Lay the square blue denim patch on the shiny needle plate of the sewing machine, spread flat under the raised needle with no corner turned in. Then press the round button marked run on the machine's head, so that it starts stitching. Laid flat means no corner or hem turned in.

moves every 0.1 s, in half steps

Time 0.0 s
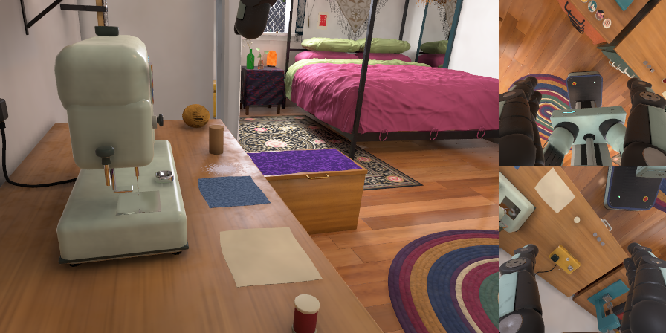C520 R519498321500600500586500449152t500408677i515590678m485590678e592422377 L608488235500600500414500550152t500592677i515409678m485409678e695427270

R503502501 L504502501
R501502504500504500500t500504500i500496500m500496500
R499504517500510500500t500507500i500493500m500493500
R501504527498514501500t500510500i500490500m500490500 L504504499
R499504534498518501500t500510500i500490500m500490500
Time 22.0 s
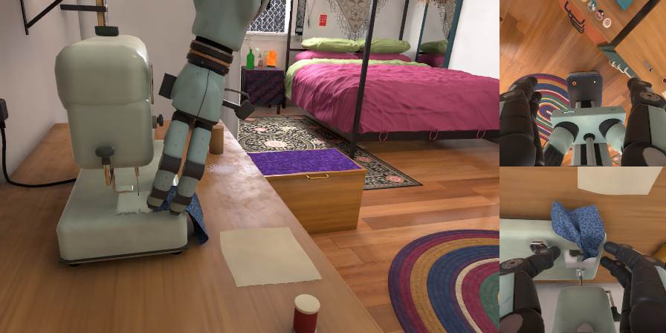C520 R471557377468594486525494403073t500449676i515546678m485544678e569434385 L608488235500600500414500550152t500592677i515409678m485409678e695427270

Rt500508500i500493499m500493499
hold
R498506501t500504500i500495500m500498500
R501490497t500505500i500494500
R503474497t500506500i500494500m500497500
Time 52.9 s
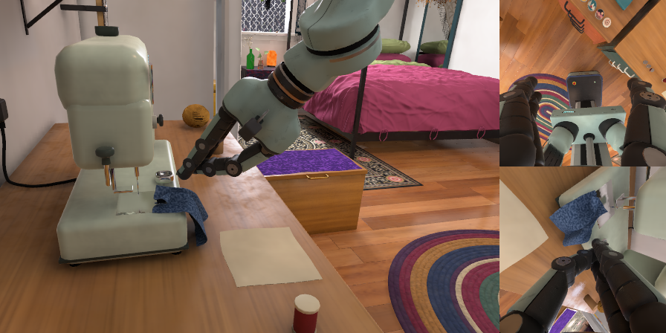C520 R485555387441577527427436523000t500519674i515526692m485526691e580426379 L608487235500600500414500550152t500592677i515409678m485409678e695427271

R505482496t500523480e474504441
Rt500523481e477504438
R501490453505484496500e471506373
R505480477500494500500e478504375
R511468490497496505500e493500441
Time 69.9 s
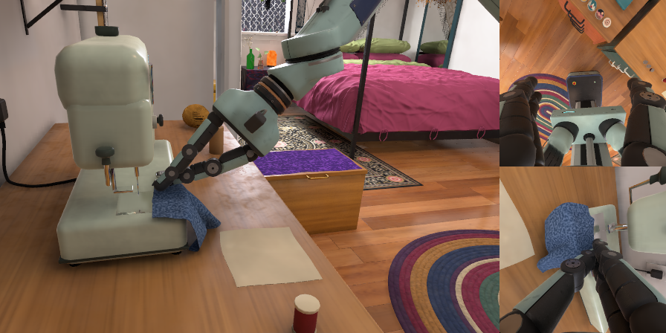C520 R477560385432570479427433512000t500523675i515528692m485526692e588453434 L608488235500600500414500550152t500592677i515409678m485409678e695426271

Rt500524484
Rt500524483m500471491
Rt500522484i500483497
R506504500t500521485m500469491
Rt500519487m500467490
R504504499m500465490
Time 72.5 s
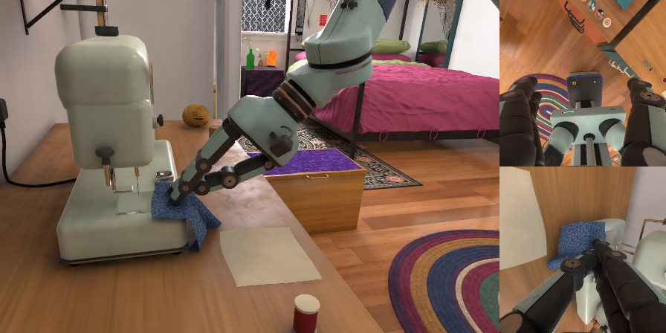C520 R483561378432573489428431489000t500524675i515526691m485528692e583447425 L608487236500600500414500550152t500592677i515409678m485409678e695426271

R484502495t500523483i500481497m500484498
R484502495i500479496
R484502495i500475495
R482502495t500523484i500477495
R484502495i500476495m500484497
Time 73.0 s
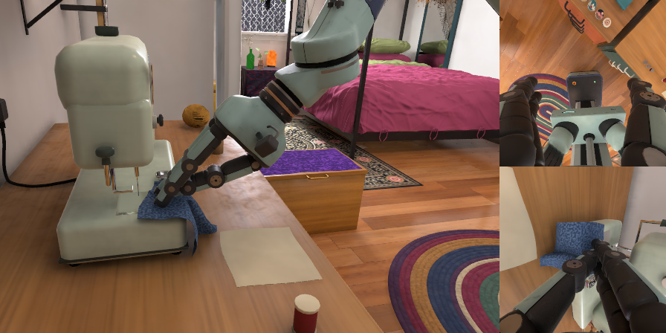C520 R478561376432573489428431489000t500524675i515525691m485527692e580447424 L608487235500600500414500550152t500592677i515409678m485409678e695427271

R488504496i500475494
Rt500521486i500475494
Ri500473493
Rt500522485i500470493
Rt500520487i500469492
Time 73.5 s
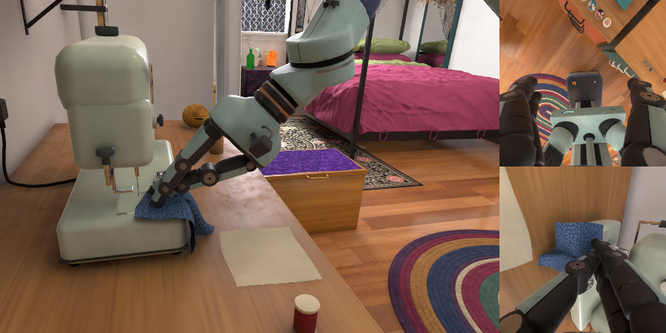C520 R477561376432573489428431489000t500524675i515524691m485529692e579448424 L608487235500600500414500550152t500592677i515409678m485409678e695427271

R502504499t500521485i500468492
Rt500519487i500466491
Rt500521485i500465490
Rt500522485i500463490
Rt500521486i500462489
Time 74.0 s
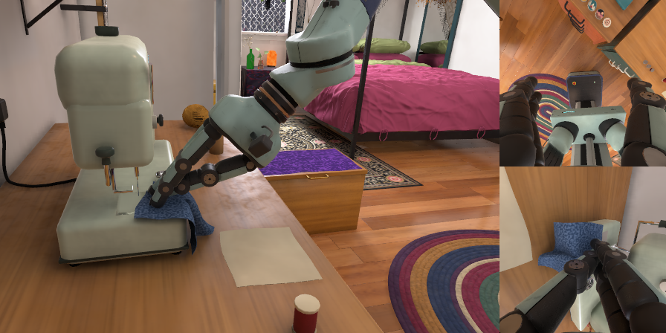C520 R476560376432572489428431489000t500524675i515523691m485528692e578448424 L608487235500600500414500550152t500592677i515409678m485409678e695427271

Rt500522485i500461488
Rt500521486i500459487
Rt500522485i500457486
Rt500520487i500456485
Rt500522485i500454484
Rt500520487i500453483
Rt500522485i500452483
Rt500520487i500450482
Rt500522485
Rt500520486i500450481
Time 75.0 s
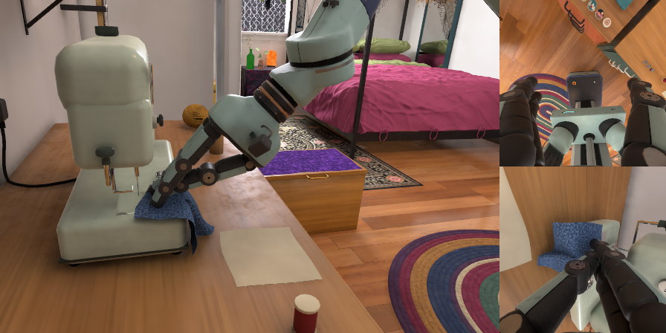C520 R476560376432572489429431489000t500524675i515522691m485528692e578448424 L608487235500600500414500550152t500592677i515409678m485409678e695427271

Rt500522485i500449481
Rt500521486i500449480
Rt500523484i500448480
R509500501t500522485
R516488503t500523484i500448479
R519482506499502498500t500522486i500447479
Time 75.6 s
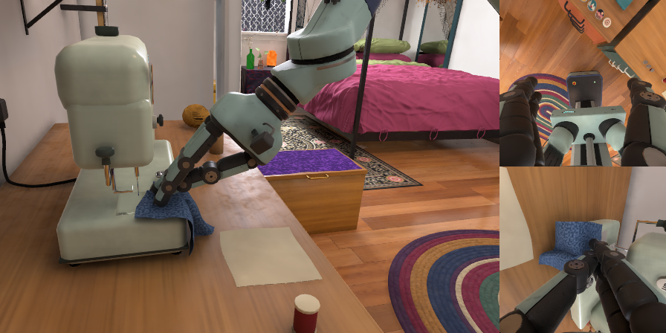C520 R477559376432573490428432489000t500523676i515520690m485527691e580446423 L608488235500600500414500550152t500592677i515409678m485409678e695427271

R514482512496504501500t500523484i500457484
R511490526495504504500t500522485i500483496
R512498542493506504500t500523485i500491498e507538546
R514504542493506504500t500521486i500493499e504544549
R511508528496504506500t500522485i500494500m500485497e492550547
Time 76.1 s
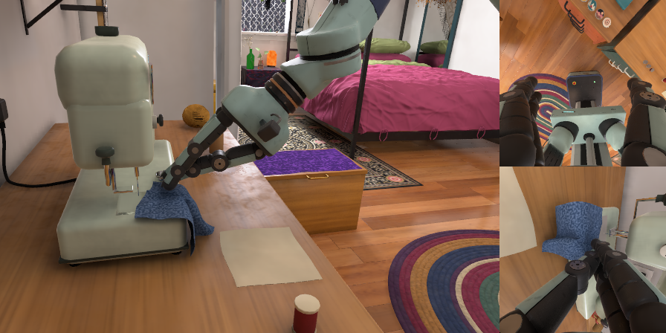C520 R480558384430570489430429495000t500524675i515525691m485528692e587448429 L608487235500600500414500550152t500592677i515409678m485409678e695427271

R506514513497504503500t500519487m500484497e480552542
R506518504t500520486i500494500m500484496
R504516501t500518488i500488499
R504510499t500519487i500485498e471544526
R499508498501498502500m500490497e473544526
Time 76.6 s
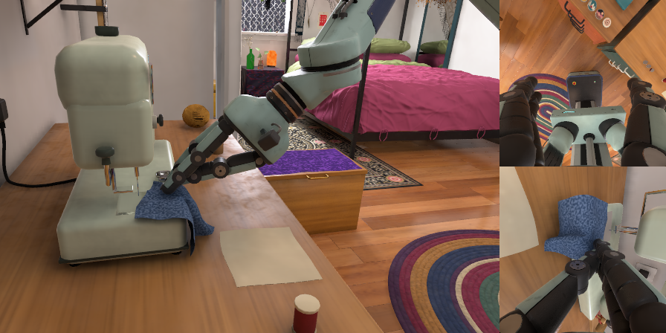C520 R479561386429569489431428497000t500526674i515529692m485527691e587456436 L608487235500600500414500550152t500592677i515409678m485409678e695427271

R491506499499494503500t500519487i500485498m500487498
R485506499498492501500t500518488m500484497
R479506499498492501500m500483498
R479506499500492500500i500487498m500481497
R479506499500492500500m500480498
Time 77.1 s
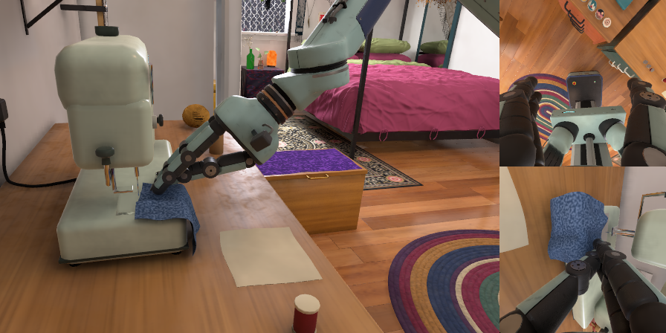C520 R475561385428568485433426492000t500526674i515528692m485526691e586459439 L608487235500600500414500550152t500592677i515409678m485409678e695427271

R479506499498492501500i500488498m500479497e466538511
R479506499498492501500i500490499m500477496e467544515
R485506499498494501500t500520486m500470494
Rt500519487m500470494
Rm500469493
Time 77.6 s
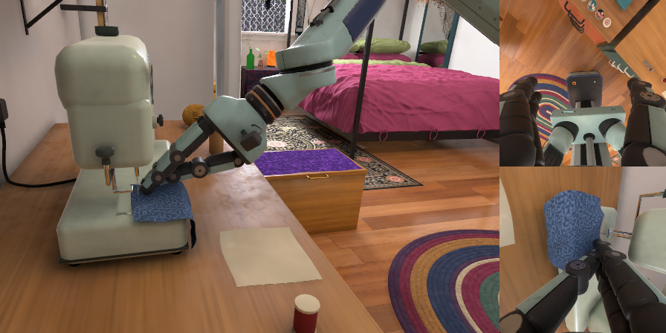C520 R471561385428566481435425489000t500526674i515528692m485526691e585464441 L608487235500600500414500550152t500592677i515409678m485409678e695427271

Rt500518487i500488498m500466492
Rt500520486m500464491
Rt500519487i500489498m500463491
Ri500491499m500462490
Rt500521485i500490499m500460489
Rt500519487m500457488
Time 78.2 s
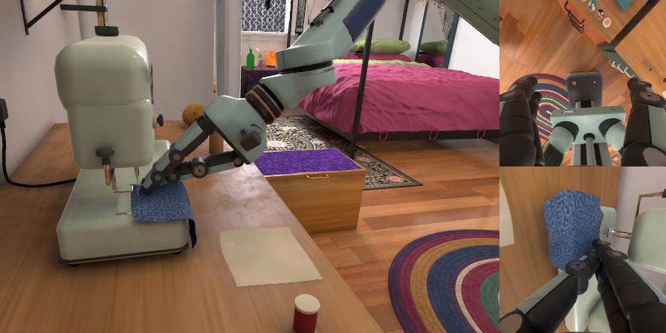C520 R471561385427566481435425489000t500525674i515527691m485525691e585464442 L608487235500600500414500550152t500592677i515409678m485409678e695427271

Ri500491499m500456487
Rt500521485i500490498m500455486
R502508499t500519487m500453485
Rm500452484
R509500501t500521485i500490499m500451483
R518490503t500519487m500449482
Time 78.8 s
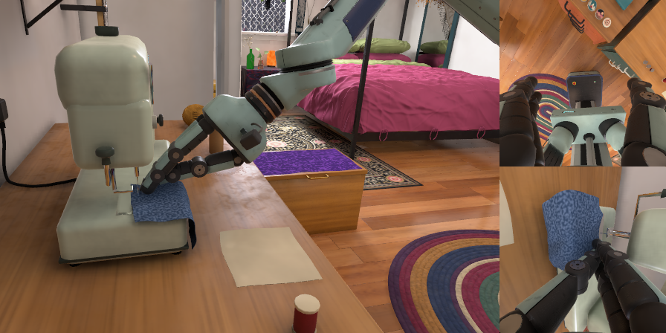C520 R471561385428566480435425489000t500525675i515526691m485523691e585463441 L608488235500600500413500550152t500592677i515409678m485409678e695427271

R523486499m500449481
R521486493501500497500t500521485i500491499m500454483
R525492487502502499500t500520486m500482496
R537494477502502499500t500522485m500490498
R548498472504504499500i500490498m500493499e482504497
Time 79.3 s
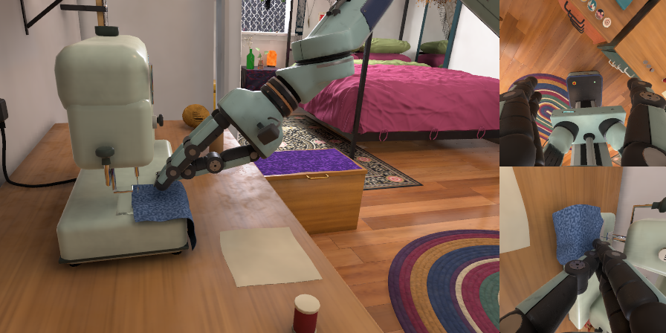C520 R478558383428567482433426489000t500526674i515528692m485525691e589459440 L608487236500600500414500550152t500592677i515409678m485409678e695427271

R547500470t500519486i500490499m500493499e480504496
R538504475502502499500t500517486i500490499e477512501
R525506486502502499500i500491499m500492499e474518504
R515510493t500518484i500490499
R507516496t500520482i500490499
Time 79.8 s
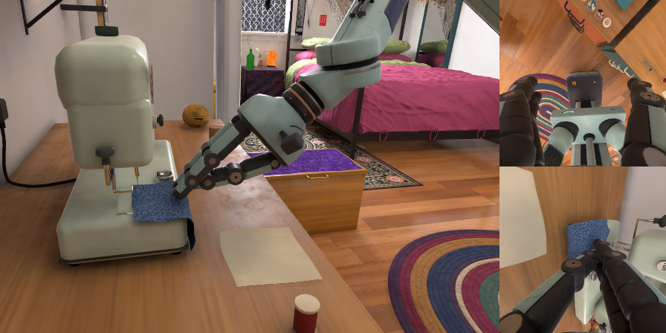C520 R485560379428568485433427489000t500525674i515528692m485527691e589458439 L608488235500600500414500550152t500592677i515409678m485409678e695426271

R503516497t500520482i500491499m500493500
R502512499t500521480i500490499
R497506497t500521482i500489499
R488504496t500524480i500489499m500492499
R479504494499502498500t500523482i500486498m500489499
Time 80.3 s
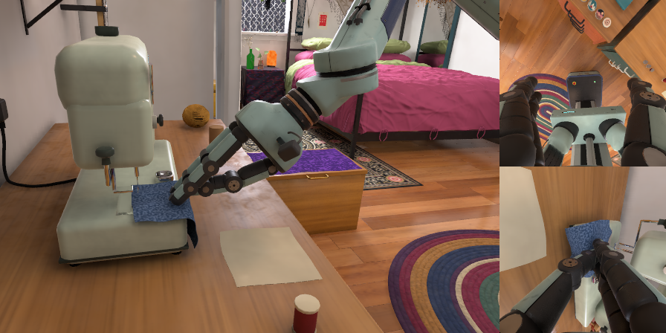C520 R483561378428568485433426489000t500524674i515528692m485526691e587461441 L608487235500600500414500550152t500592677i515409678m485409678e695426271

R477504493i500485498m500487498
R477504493t500524481m500485498
R479504494499502498500t500524482i500487498m500481497
R477506493t500522484m500480497
R477504493t500523483m500476495
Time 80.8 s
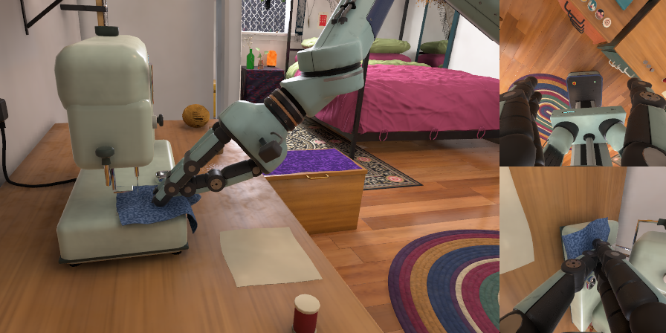C520 R477561376428568486433426490000t500525674i515527691m485527692e582461438 L608487235500600500414500550152t500592677i515409678m485409678e695426271

R484504495t500522485i500485497m500473494
Ri500484497m500471493
Rt500521485m500473493
Rt500518487i500485498m500472493
Rt500518488m500469491
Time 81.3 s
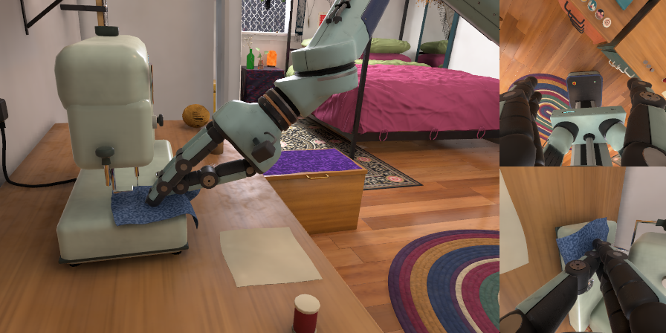C520 R476561376428568486433426490000t500526674i515527691m485525691e580462438 L608487235500600500414500550152t500592677i515409678m485409678e695426271

R506498500m500467491
R515488501i500486498m500466490e496496493
R521484501502500499500i500486498m500465490
R523486499504498501500m500478495
R526492496504496501500m500489498
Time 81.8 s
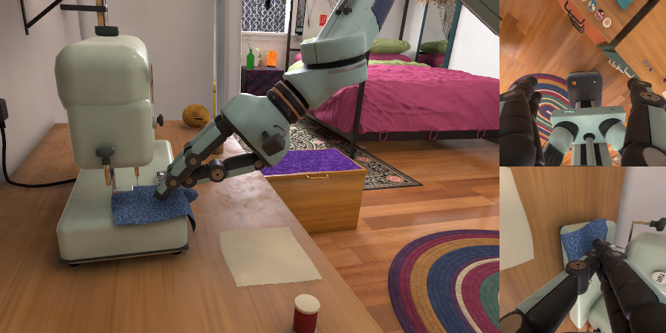C520 R479559376428568487433427488000t500526674i515527691m485523690e583457436 L608487235500600500413500550152t500592677i515409678m485409678e695427271

R534498495504494501500t500518487i500487499m500492500
R534500495504494501500m500493500
R526502496504496501500t500517486i500488499m500489499
R514508498t500519484i500493499m500491499
R506516498t500519484i500491499m500489499
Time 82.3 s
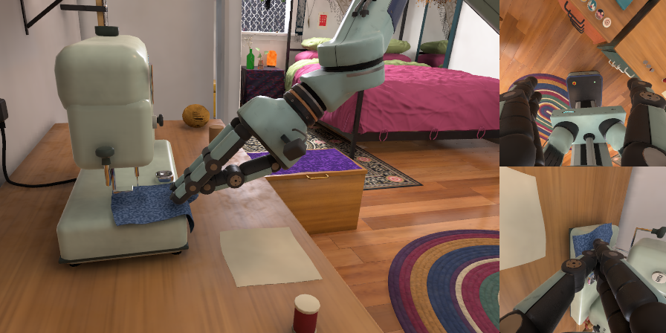C520 R485560376428568486434427483000t500524674i515529692m485528692e586457437 L608488235500600500414500550152t500592677i515409678m485409678e695427271

R504516499t500521482i500490499
R504512499t500521482m500491499
R499506496500502500500t500522481i500490499m500491499
R491504492500506500500t500523481i500487498m500488498
R484504490500508500500t500523482i500484498m500485498e455516490
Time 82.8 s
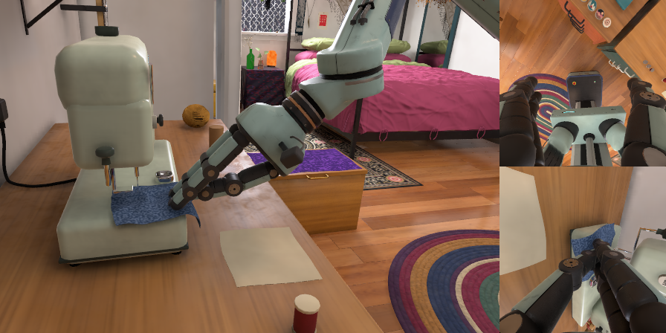C520 R484561375427567488434426485000t500525674i515527692m485526692e583460438 L608487235500600500414500550152t500592677i515409678m485409678e695427271

R482504489502508499500i500483497m500483497e451516487
R482504489501508497500t500524482i500483498m500484498e452520488
R482504489499508498500t500523483i500479497m500480497e455522490
R480506490499510498500m500479496e453524490
R480504490501510497500t500522484i500474495m500475495
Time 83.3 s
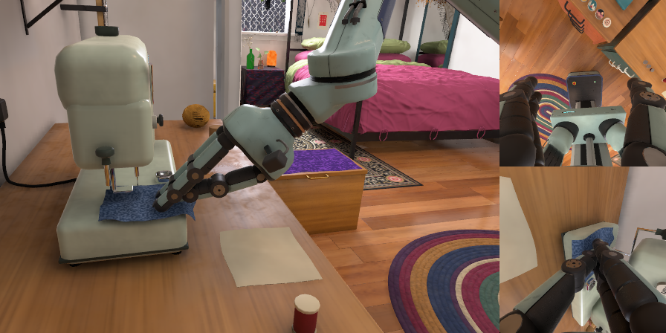C520 R479561373426567493433426490000t500524675i515527692m485525691e576459434 L608487235500600500414500550152t500592677i515409678m485409678e695427271

R485504492t500522485i500472493m500473494
Rt500523484i500470493m500473493
Rt500522485i500469492m500473493
R501506497499500498500t500519487i500471492m500472492
Rt500520486i500469491m500470491
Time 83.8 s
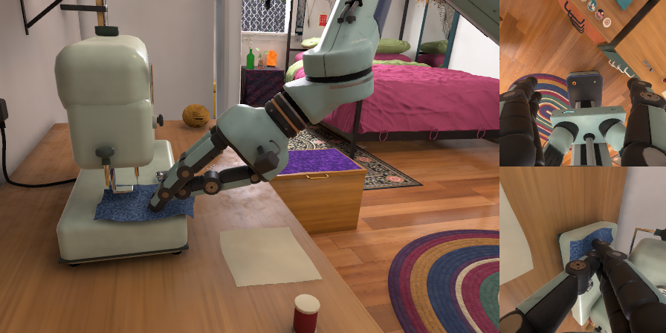C520 R477561372426567495433426491000t500526674i515525691m485524691e574459432 L608487235500600500414500550152t500592677i515409678m485409678e695427271

Rt500518488i500466490m500469490
R509498501i500465489m500467490
R518488503i500464489m500465489
R519484506499500498500i500462488m500464489
R512486511497500499500i500474494m500482497
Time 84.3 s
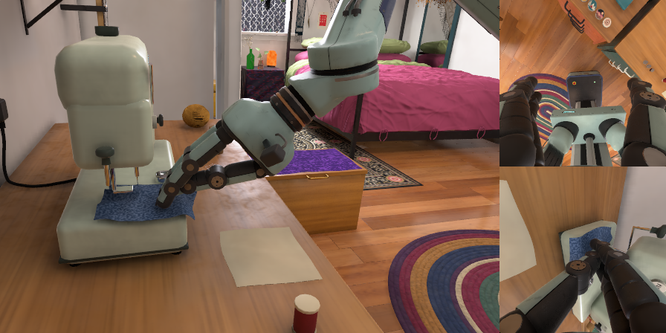C520 R479559373427568495432427491000t500526674i515522690m485521690e577457431 L608487235500600500413500550152t500592677i515409678m485409678e695427271

R507492523496500499500i500488498m500491499
R509496539494500500500t500518487i500492500m500493500
R512498549494498500500i500492500m500492500
R512500549494498500500t500517486i500491499m500491499e528524533
R511502539i500492499m500492499e514524525
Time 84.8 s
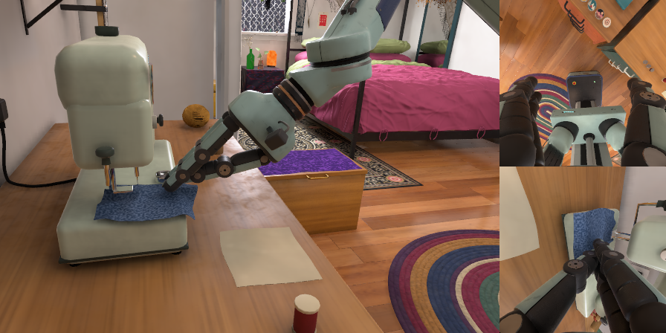C520 R481559384428568491432427494000t500524675i515528692m485528692e587458438 L608487236500600500414500550152t500592677i515409678m485409678e695427271

R507502523496500499500t500520483i500489499m500489499e501526521
R505508509t500521482m500490499e485530518
R503514503t500522480i500490499m500491499e473534515
R504516499t500521481i500491499e471534514
R504512499t500523480i500490499e470530512
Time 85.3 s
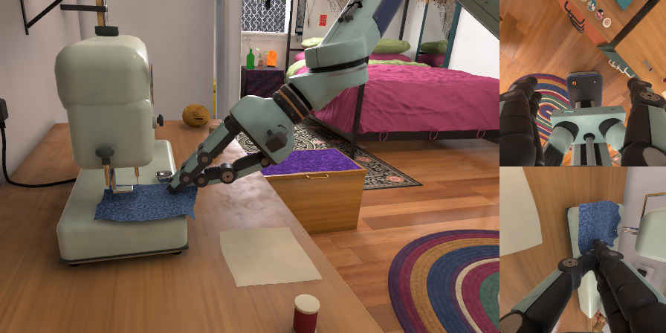C520 R482561386428568489432427495000t500524674i515528692m485527692e590461441 L608487235500600500414500550152t500592677i515409678m485409678e695427271

R499508496500498500500t500522482m500490499e469526508
R489506493500496500500t500525480m500487498e465524503
R485506492500496500500t500521485i500489499m500485498e463522497
R481506494499494498500t500524482i500487498m500483497e463518495
R482504495t500524483i500489499m500480497
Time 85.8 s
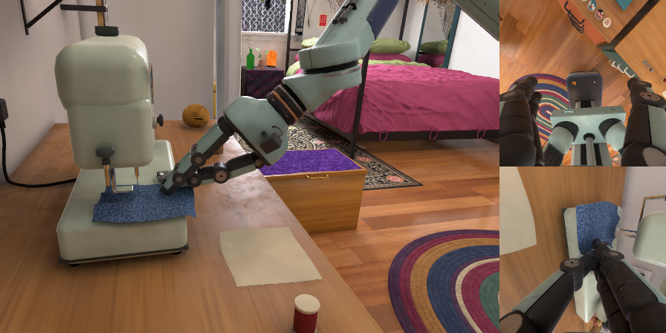C520 R478561385427568487433426492000t500525674i515527692m485526692e588462441 L608487235500600500414500550152t500592677i515409678m485409678e695427271

R481506494499494498500t500524482m500479496
R482506495499494498500t500522484i500491499m500478496
R484504495i500490499m500474494
R488506496499496498500t500522485i500489499m500474494
R495506497m500474493
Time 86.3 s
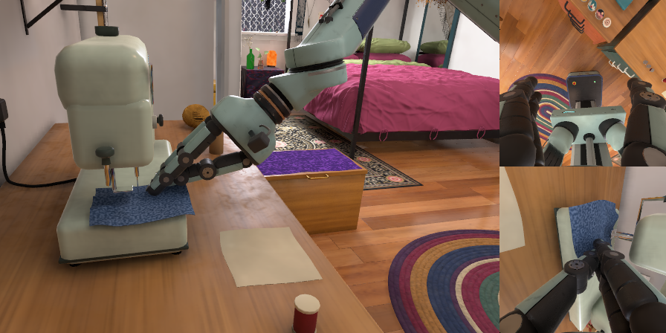C520 R474561384428567485433426489000t500526674i515529692m485525691e585462440 L608487235500600500414500550152t500592677i515409678m485409678e695427271

R499506498t500520486i500488498m500468491
Rt500518488i500488499m500465489
Ri500489499m500464489
R508500499i500487498m500463489
R517488501i500488499m500461488
